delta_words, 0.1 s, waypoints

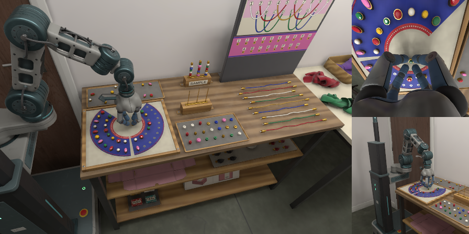R -149 732 631, 0 100 0, 60 0 80, 19, tips 0 -19 158, 19 0 158, 0 19 158, -18 0 158. Base. Camera 787, 5 74 67, 100 -7 0

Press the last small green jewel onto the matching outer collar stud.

R left 3 down 3 away 2 close 1t500501500i500500500m500500500r500500500 B501500500
